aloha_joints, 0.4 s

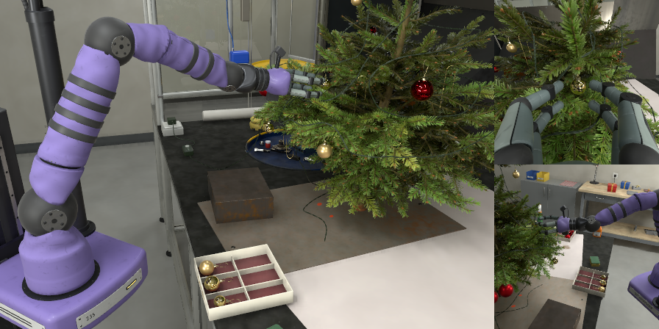R joints -63 22 9 95 52 -28 42, 385 642 461, 63 75 -17, 77 -64 0, 38, tips 18 -27 146, 18 27 147, -18 27 147, -18 -30 147. Torso joints 547. Camera 834 -524 767, -45 80 -40, 87 49 0
[-1.100, 0.390, 0.156, 1.662, 0.909, -0.486, 0.729, 0.30, 0.018, -0.027, 0.146, 0.018, 0.027, 0.147, -0.018, 0.027, 0.147, -0.018, -0.030, 0.147, 0.547]

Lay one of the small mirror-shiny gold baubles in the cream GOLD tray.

[-1.093, 0.470, 0.151, 1.584, 0.897, -0.484, 0.727, 0.30, 0.018, -0.027, 0.147, 0.018, 0.028, 0.147, -0.018, 0.028, 0.147, -0.018, -0.027, 0.147, 0.547]
